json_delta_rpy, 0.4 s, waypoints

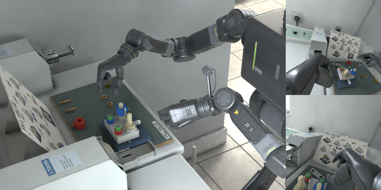R 525 -282 177, 39 45 -80, 91 -4 42, 27, tips 15 18 124, 15 76 126, 6 43 74, -10 40 66, -22 39 60. L 430 -43 214, 7 -81 -58, -100 -8 0, 6, tips 15 -31 124, 15 -63 126, 6 -43 74, -10 -40 66, -21 -39 59. Base. Camera 1008 991 1141, -35 -73 -59, -89 46 -3

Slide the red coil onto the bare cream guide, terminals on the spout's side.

{"right": {"position": {"x": 26.5, "y": -20.3, "z": -23.2}, "rotation": {"roll": -15.1, "pitch": -2.5, "yaw": 20.7}, "grip": 0.27, "thumb": {"thumb_x": 0.4, "thumb_y": 0.4, "thumb_z": 0.0}, "index": {"index_x": 0.0, "index_y": -0.9, "index_z": 0.0}, "middle": {"middle_x": 0.0, "middle_y": 0.3, "middle_z": -0.1}, "ring": {"ring_x": 0.0, "ring_y": 0.0, "ring_z": 0.1}, "little": {"little_x": 0.2, "little_y": 0.0, "little_z": 0.1}}, "left": {"thumb": {"thumb_x": 0.5, "thumb_y": 0.0, "thumb_z": -0.1}, "index": {"index_x": -0.3, "index_y": 0.2, "index_z": -0.7}, "middle": {"middle_x": 0.3, "middle_y": -0.1, "middle_z": -0.3}, "ring": {"ring_x": 0.0, "ring_y": 0.0, "ring_z": -0.1}, "little": {"little_x": 0.3, "little_y": -0.1, "little_z": 0.0}}}
